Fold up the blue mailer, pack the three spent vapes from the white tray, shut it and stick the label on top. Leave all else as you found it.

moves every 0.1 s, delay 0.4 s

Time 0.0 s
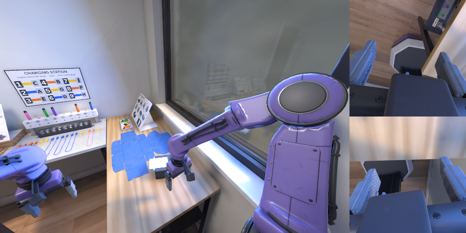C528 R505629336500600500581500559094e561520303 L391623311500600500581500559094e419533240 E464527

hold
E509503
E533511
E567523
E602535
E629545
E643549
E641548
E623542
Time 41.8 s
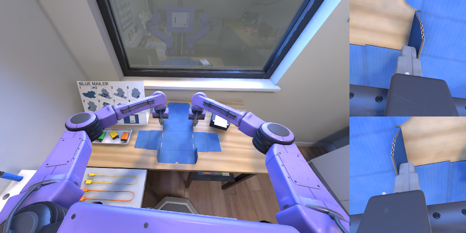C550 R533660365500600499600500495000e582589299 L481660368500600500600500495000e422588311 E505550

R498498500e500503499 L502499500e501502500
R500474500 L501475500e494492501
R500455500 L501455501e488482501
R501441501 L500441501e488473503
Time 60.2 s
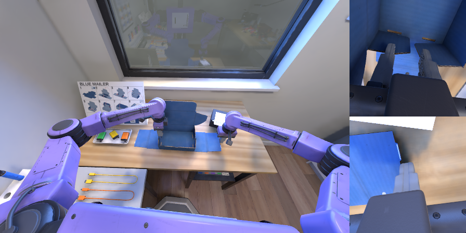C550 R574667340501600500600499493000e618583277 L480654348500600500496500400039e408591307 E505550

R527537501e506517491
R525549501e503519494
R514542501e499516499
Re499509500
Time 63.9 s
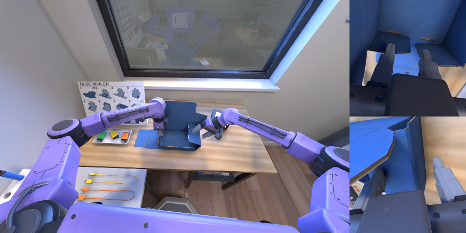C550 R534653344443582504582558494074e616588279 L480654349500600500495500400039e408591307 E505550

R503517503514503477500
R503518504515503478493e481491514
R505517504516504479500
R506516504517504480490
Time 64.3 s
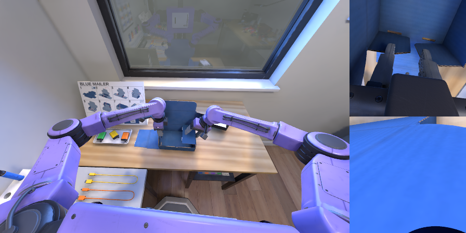C550 R526654344462592507592539495064e608583288 L480654349500600500495500400040e408591307 E505550

R508515504518505483492
R508515503519504487492
R510518503517503491500
R510520502515501495490
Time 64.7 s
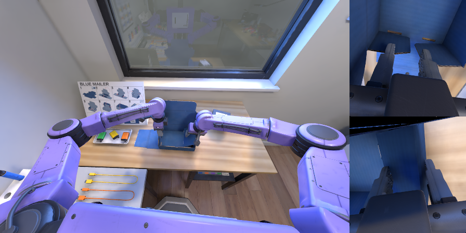C550 R527659345485596523599516496051e602579292 L480654349500600500495500400040e408591307 E505550

R512521502509501496490
R514521501504501496490
R514519501500502496490
R513518501498502495490
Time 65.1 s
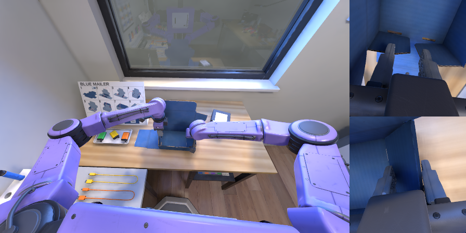C550 R528661346500591542600503494041e600577294 L480654349500600500495500400039e408591307 E505550

R513515502497502495490
R512513502497501495490e498505501
R512511502497501495490
R512509502 L501511500
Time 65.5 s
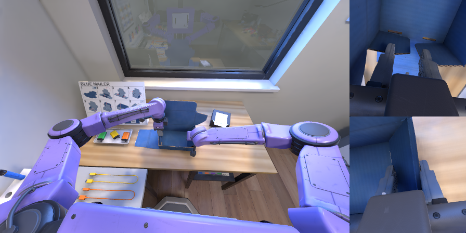C550 R530662346499586552600504494036e602579294 L480654349500600501495501400040e409591308 E505550

R512508502
R509507502
R500502503500500500500 L501502503500500500500
hold
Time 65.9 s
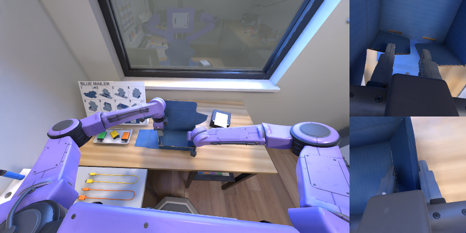C550 R530662346500586551600504494034e602579293 L480654349500600501495501400039e409591307 E505550

hold
R499502503 L500502502
hold
R498502502500500498490
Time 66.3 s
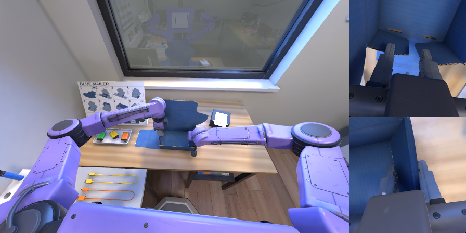C550 R531662345500586551600503494033e602579293 L480653349500600500495500400040e408591307 E505550

R499503501
R500501501500500500500 B500500500
R501501500500500500490
R501500501499500499490
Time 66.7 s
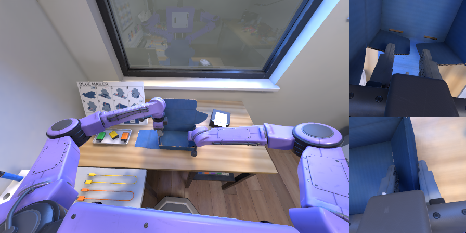C550 R530661345498586551600506494032e602579292 L480653349500600501495501400040e407590306 E505550

R500501501499500498490
R500500501500500500490
R499501501500500500490
hold
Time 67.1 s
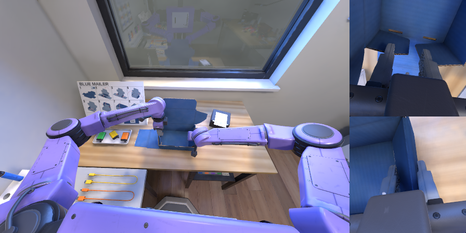C550 R530661345497586552600507495029e603579291 L480653349500600501495501400040e407590306 E505550

R499501501
hold
R499501501500500500510 L500503500497500500500
R499501501500500500507 L500501500493500500500
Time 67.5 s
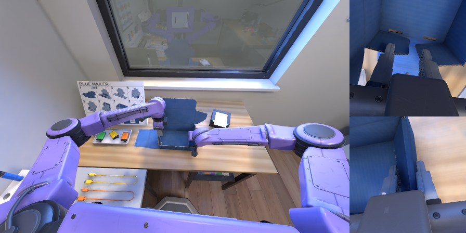C550 R530661345496586552600507495027e603579291 L480653349500600501495501400040e407590306 E505550

L499500500489501500500
L499498500487501501500
R501502501500500500497 L500498499487501501500
L500497496487500501500
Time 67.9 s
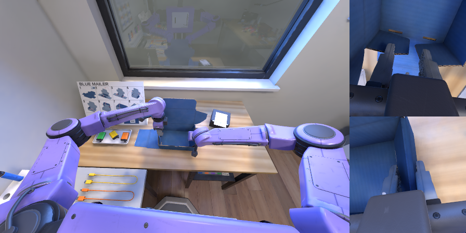C550 R530661345496585552600508495037e603579291 L480653349500600501495501400040e408590306 E505550

L500497494490500500512
L499498491494500500500
R501502501499501497509 L499501491499500500514
R502504501498502493500 L499501491501500500500
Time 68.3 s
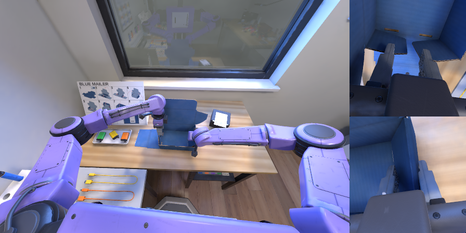C550 R530661345496585552600507495033e603579291 L480652348500599489494489401040e411589308 E505550

R502505502497502491500 L499504493503500500510e491504495
R502504502498501492500 L499507494506500500500e490506494
L500511497508500500500e490510493
L500513498508500500500e491507494
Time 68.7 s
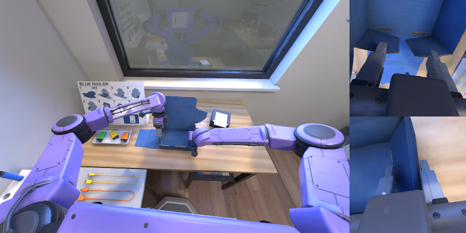C550 R530661345496585552600507495042e603579291 L480651346499598482494482402064e412588309 E505550

L500513498506500500500e495507496
L500512499
L500511500501500500500
L500511502500500500500
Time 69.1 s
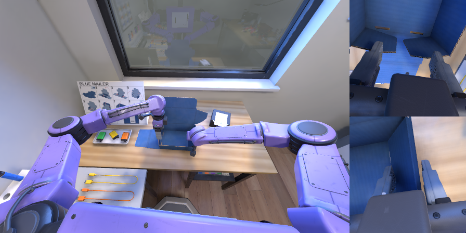C550 R530662345504587550600499494042e600578293 L480652344500599488494488401074e409589307 E505550

L500511503501500500496
L500512504502500500500
L500512506502500500490
L500512506503500499500
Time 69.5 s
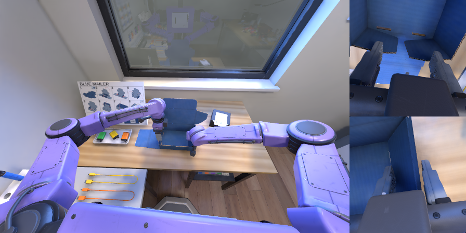C550 R530662346504586550600499494042e599578294 L480653344500600495494495400074e407590306 E505550

L500511505503500499500
L500511504502500499495
hold
hold
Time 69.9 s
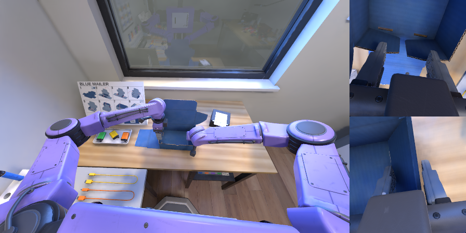C550 R530662346504586550600499494042e599578294 L480653345499600497494497400063e407590306 E505550

hold
R500505503499500500497 L500509502499500500504
R500508505
R501511505499500500494
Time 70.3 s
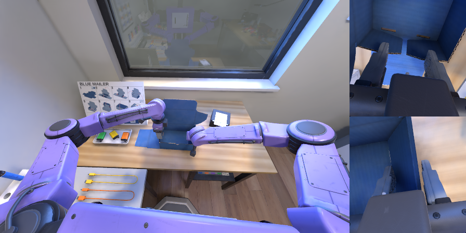C550 R530662346504586550600499494042e599578294 L480653346500600500494500400057e407590306 E505550

R502512504500500500488
R504510503
R505508502500500500492
R505504502500500500494
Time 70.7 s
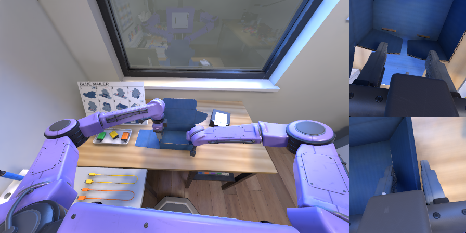C550 R530663346504587550600499494034e599578294 L480653346500600500494500400061e407590306 E505550

R503502502499500499493
R502500502
R502497502499500499493
R501496503
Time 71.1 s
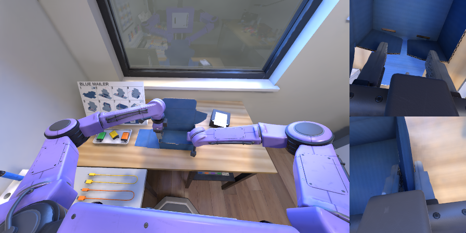C550 R531665346504586550600499493021e599579294 L480653346500600500494500400061e406590306 E505550

R501496503
R501496502
R501497502
R501498502500500500500
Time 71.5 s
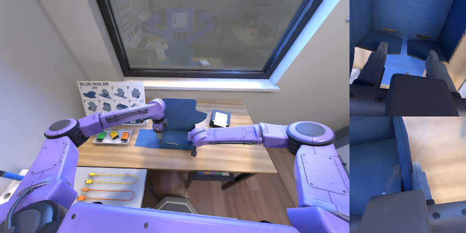C550 R532665346504587550600499493016e600579294 L480653346500600500494500400061e407590306 E505550

hold
hold
hold
hold
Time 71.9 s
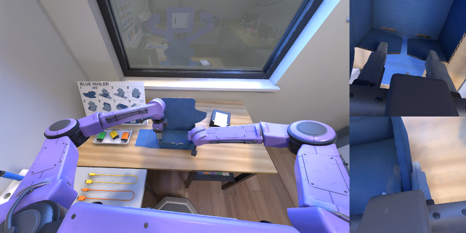C550 R532664346505587550600498493015e600578294 L480653346500600500494500400061e407590306 E505550

hold
R500499501
hold
hold
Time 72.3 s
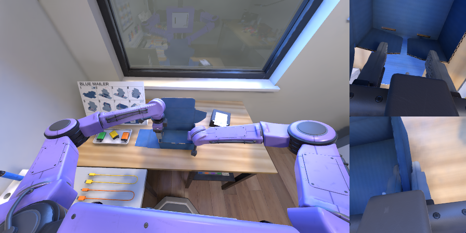C550 R532663346505587550600498493015e600578294 L480653346500600500494500400061e407590306 E505550

hold
R501500501
hold
hold
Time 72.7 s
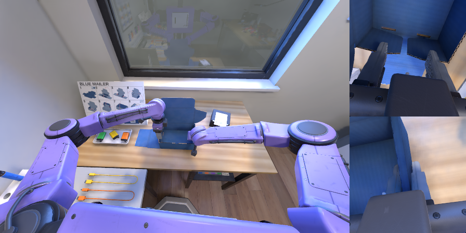C550 R532663346505587550600498493015e600578294 L480653346500600500494500400061e407590306 E505550

R501508502
R501516502e499511500
R501521502
R500521502
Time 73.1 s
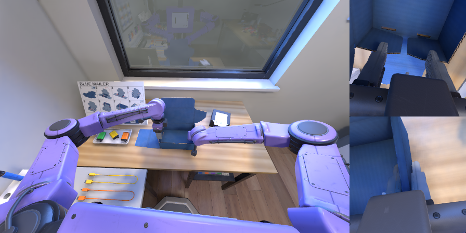C550 R532663346505587550600499493015e600578294 L480653346500600500494500400061e407590306 E505550

R499520501
R498522501 L498509501
R498521501
hold
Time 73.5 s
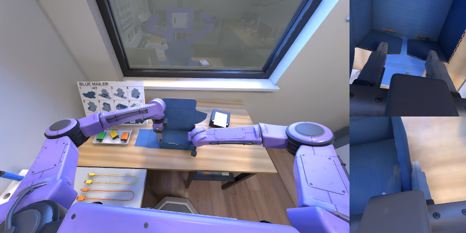C550 R532666347504586550600499493015e599580294 L479653346500600500494500400061e406590306 E505550

L498510501
hold
hold
R498508503
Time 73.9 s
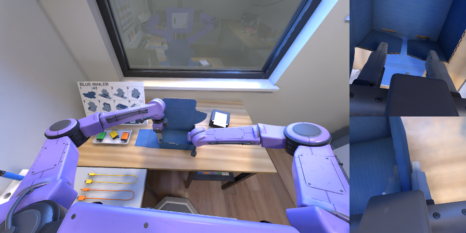C550 R532668347504587548600499493015e599581295 L480653347500600500494500400061e406590307 E505550

R498500503
R498498503
R498498503 L498509501
hold
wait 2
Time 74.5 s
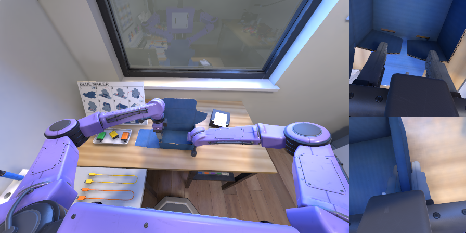C550 R532668346504588548600499493015e599580294 L480653346501600500494500400061e406590307 E505550

hold
hold
hold
R498505502
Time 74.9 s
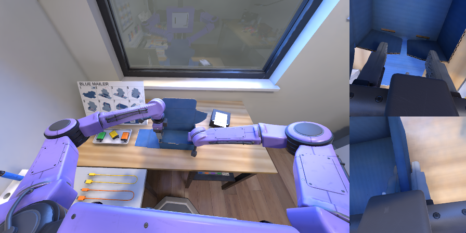C550 R532667346504587548600499493014e599580294 L480653346500600500494500400061e406590306 E505550

R498510501
R498514501
R498518501
R498519501
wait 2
